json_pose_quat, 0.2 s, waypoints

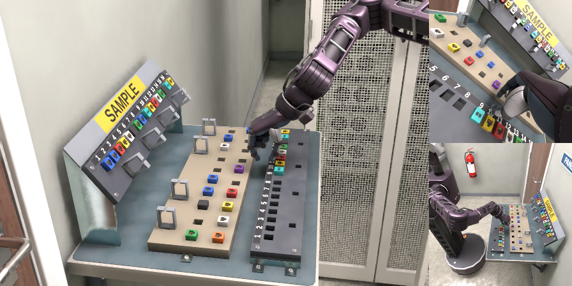R 509 -142 55, 0 0 -100, 100 3 0, 9, tips 13 23 104, 13 53 105, 5 37 60, -8 34 54, -18 33 49. Base. Camera 380 789 597, 22 -85 -47, -97 -23 -5
{"arm": {"position": [0.509, -0.142, 0.055], "rotation": [0.001, -0.696, -0.718, 0.001], "gripper": 0.009, "thumb": [0.013, 0.023, 0.104], "index": [0.013, 0.053, 0.105], "middle": [0.005, 0.037, 0.060], "ring": [-0.008, 0.034, 0.054], "little": [-0.018, 0.033, 0.049]}, "base": [0.000, 0.000, 0.000]}

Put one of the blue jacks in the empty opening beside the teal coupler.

{"arm": {"position": [0.532, -0.170, 0.056], "rotation": [0.000, -0.696, -0.718, 0.000], "gripper": 0.016, "thumb": [0.012, 0.020, 0.105], "index": [0.012, 0.059, 0.105], "middle": [0.005, 0.037, 0.063], "ring": [-0.008, 0.034, 0.056], "little": [-0.018, 0.032, 0.050]}}
